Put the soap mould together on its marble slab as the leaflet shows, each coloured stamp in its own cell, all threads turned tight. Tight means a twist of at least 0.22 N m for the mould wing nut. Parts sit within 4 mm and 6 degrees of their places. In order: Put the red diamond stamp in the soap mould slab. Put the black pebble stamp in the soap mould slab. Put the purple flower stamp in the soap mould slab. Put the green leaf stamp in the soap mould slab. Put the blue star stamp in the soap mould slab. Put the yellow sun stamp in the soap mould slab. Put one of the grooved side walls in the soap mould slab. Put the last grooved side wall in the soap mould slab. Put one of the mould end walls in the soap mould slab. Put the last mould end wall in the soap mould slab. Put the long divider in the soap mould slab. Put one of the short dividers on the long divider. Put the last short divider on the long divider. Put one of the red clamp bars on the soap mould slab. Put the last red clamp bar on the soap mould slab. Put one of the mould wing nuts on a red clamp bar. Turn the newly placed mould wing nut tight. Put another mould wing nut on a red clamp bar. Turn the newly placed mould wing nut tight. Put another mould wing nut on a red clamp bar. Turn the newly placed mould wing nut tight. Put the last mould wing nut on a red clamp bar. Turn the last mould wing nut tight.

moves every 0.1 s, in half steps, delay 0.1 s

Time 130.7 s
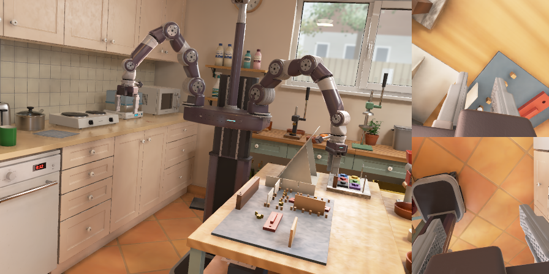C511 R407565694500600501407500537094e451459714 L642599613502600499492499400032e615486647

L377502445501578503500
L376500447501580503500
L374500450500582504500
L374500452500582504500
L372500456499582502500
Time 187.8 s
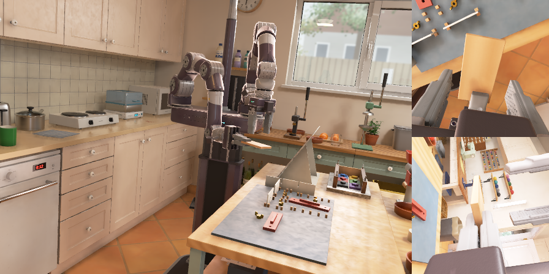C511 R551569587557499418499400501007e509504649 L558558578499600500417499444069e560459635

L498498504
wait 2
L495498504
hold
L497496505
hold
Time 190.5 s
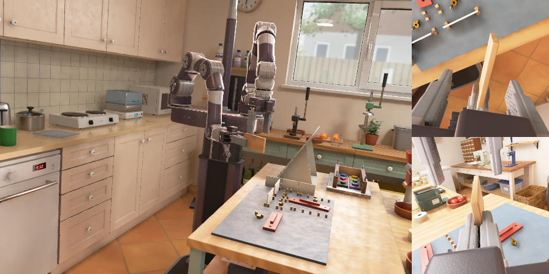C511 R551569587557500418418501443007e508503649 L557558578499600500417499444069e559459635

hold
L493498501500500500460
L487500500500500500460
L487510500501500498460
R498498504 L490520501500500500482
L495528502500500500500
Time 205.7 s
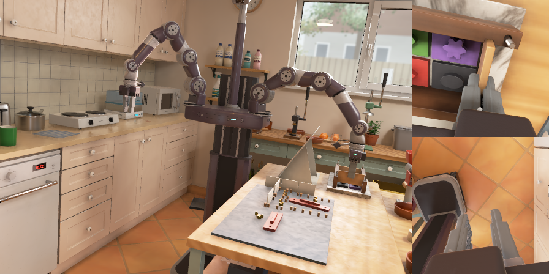C511 R409565700500600500407500537027e451458721 L682610643499600500464500407007e639504668

L499508502
L499508502
L499508502
L500508500
L500508500
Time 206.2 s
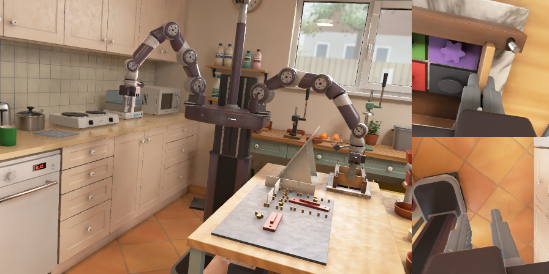C511 R409565700500600500407500537027e451458721 L682613643499600500464500407007e640506668

L499508502
L498508504
L499508502
hold
hold
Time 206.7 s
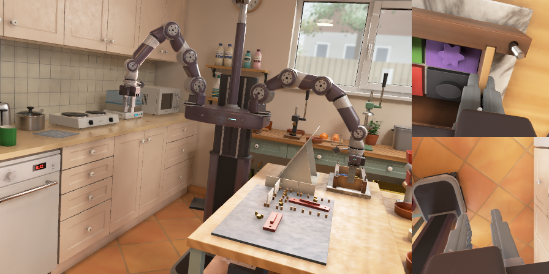C511 R409565700500600500407500537027e451458721 L682616643499600500464500407007e640508667

L497498501500500500511
hold
L499498502
hold
hold
L499488502
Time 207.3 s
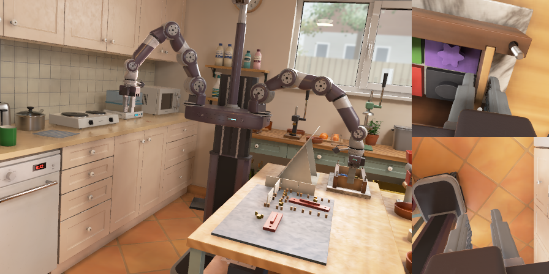C511 R409565700500600500407500537027e451458721 L682616643499600500464500407018e640508667

L499474502
L496452498
L492432493501500498500
L478432472
L461450447
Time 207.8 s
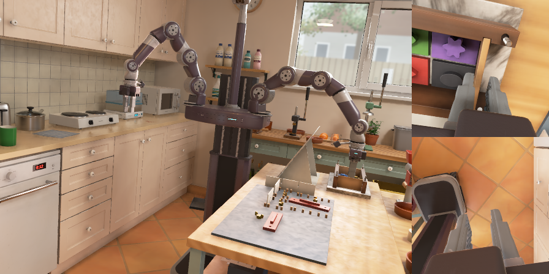C511 R409565700500600500407500537027e451458721 L681604642501600500464500407018e636498667

L441472420
L424490405
L411498404497502501500
L401500410
L391498425
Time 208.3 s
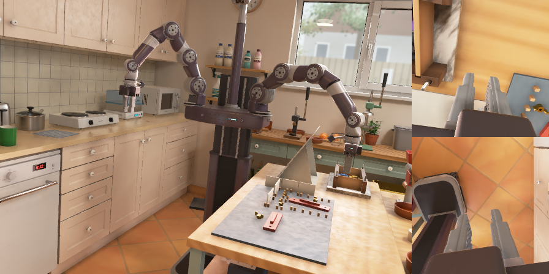C511 R409565700500600500407500537027e451458721 L662599618501600500464500407018e623494654

L383498439
L377500459
L371498478
L368498504
L371498528
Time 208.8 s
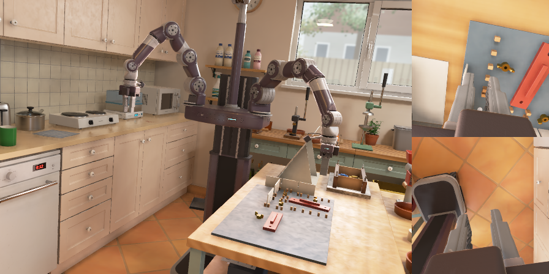C511 R409566700500600500407500537027e451458721 L629599605501600500463500407018e605488647

L375498551
L382498568
L396502578
L412508587
L434522576
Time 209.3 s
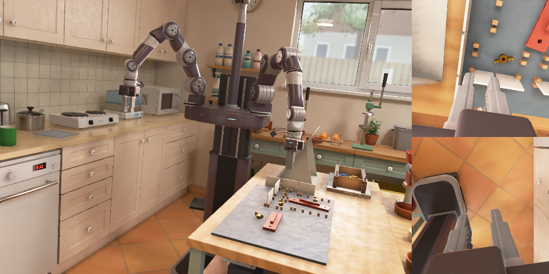C511 R408566700500600500407500537027e451458721 L600599619501600499463500407018e590480651

L460538553503502504500
L481542531
L495536513
L501522503
L502508501
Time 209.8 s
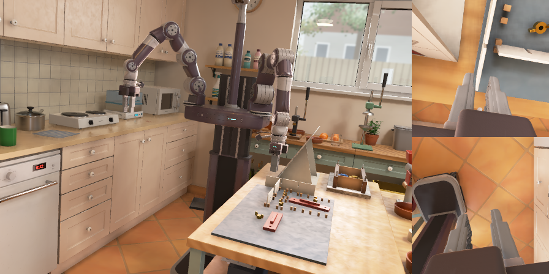C511 R408566700500600500407500537027e451458721 L589609631500600500463500407018e586484650

hold
hold
hold
L502502501
L502506501
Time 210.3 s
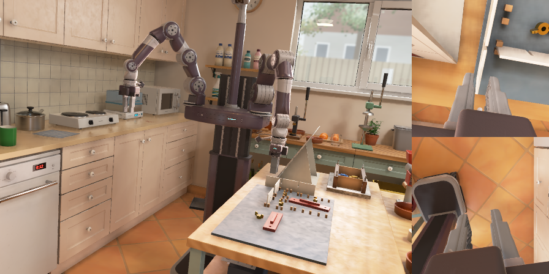C511 R408566700500600500407500537027e451458721 L589609631500600500463500407018e586485650

L501508503
L501510503
L502510501
L502510501498498499500
L502510501
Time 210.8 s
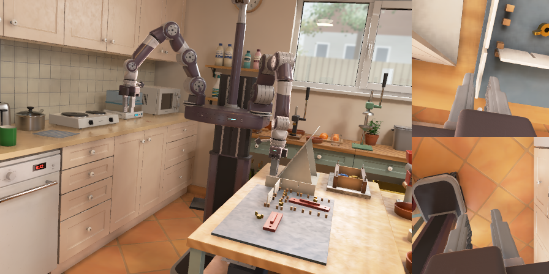C511 R408566700500600500407500537027e451458721 L589612631500600500463500407018e586487648

L502508501
L502508501
L503510504
L503510504
L502510501
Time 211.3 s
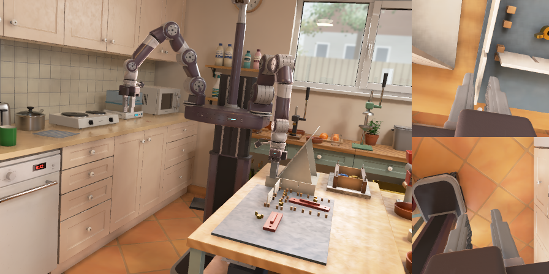C511 R408566700500600500407500537027e451458721 L590615630500600500464500407018e586490647

L502510501
L501510503
L501508503
L502508501
L502506501
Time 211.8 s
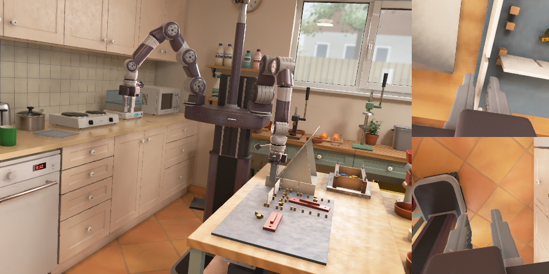C511 R408566700500600500407500537027e451458721 L590619630500600500464500407018e587493646

hold
hold
L501498503499500502482
hold
L502498501
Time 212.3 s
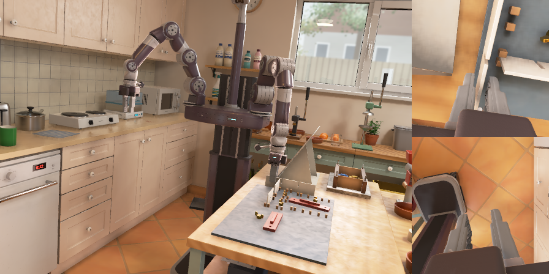C511 R408566700500600500407500537027e451458721 L590619631500600500464500407004e587493646

hold
L502496501
L501486503
L501470503
L501444503
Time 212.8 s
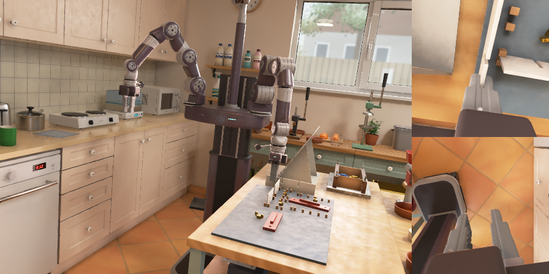C511 R408566700500600500407500537027e451458721 L590617630500600499464499407003e587490647

L503422504
L504412500500498500500
L510412494500496500500
L529430475501488498500
L553454452503476499500
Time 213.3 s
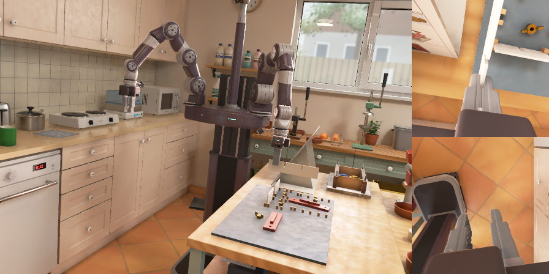C511 R408566700500600500407500537027e451458721 L591596629500600498466498406003e587473658

L580476432502464501500
L600492424500454500500
L618498434498446499500
L627500450499442497500
L630498475499440497500
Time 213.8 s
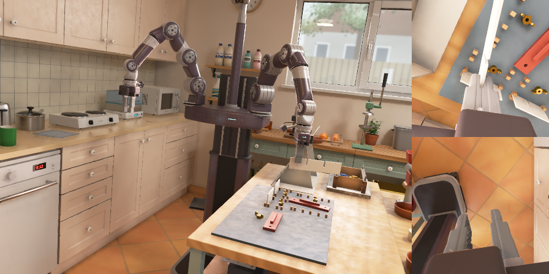C511 R409566700500600500407500537027e451458721 L617591612498600500507500400003e602480652

L632498496499440497500
L630498520499440497500
L627500543499442497500
L619500562499444497500
L611500576499446497500
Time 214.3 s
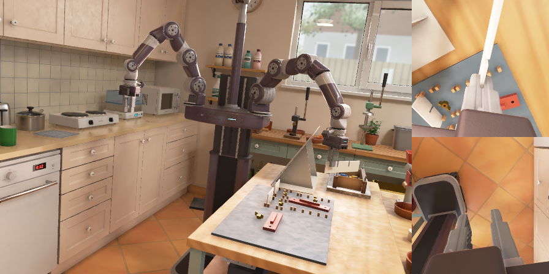C511 R409565700500600500407500537027e451458721 L652591616498600499559500419003e621487657

L602500589501450498500
L594500599503454499500
L588500602502458496500
L577504605502462496500
L559518589501472498500
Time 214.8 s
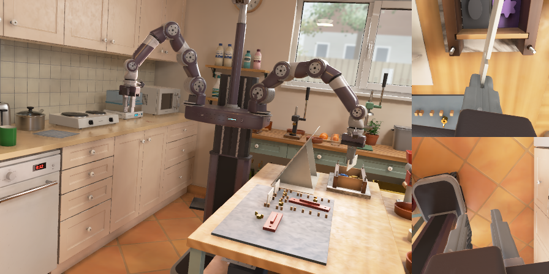C511 R409565700500600500407500537027e451458721 L678592641499600498588500452003e634489671

L538532564503480499500
L519536536503490499500
L507530513501496498500
L501516503
hold
